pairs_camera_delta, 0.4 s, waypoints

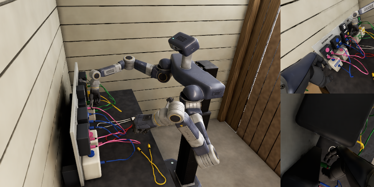R -353 100 1423, -5 94 -35, -7 34 94, 21, tips 16 29 124, 24 65 125, 7 65 125, -10 40 65, -21 39 59. L -2 177 938, -19 72 67, 95 31 -6, 12, tips 15 -28 124, 16 -66 125, 6 -44 75, -10 -40 66, -21 -39 59. Base. Camera 1014, 2 -86 -51

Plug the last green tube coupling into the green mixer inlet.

R: position x=+11 y=+1 z=+0 rotation rx=+0.4 ry=+0.6 rz=+1.7 grip=-3 thumb thumb_x=+0 thumb_y=+4 thumb_z=-1 index index_x=+0 index_y=-2 index_z=-1 middle middle_x=-1 middle_y=-2 middle_z=+0 ring ring_x=+0 ring_y=+0 ring_z=+1 little little_x=+0 little_y=+0 little_z=+0 | L: position x=+0 y=+0 z=+0 grip=-1 thumb thumb_x=+0 thumb_y=+0 thumb_z=+0 index index_x=+0 index_y=+0 index_z=+0 middle middle_x=+0 middle_y=+0 middle_z=+0 ring ring_x=+0 ring_y=+0 ring_z=-1 little little_x=+1 little_y=+0 little_z=-1 | base forward=+0 left=+0 turn_left=+0.0
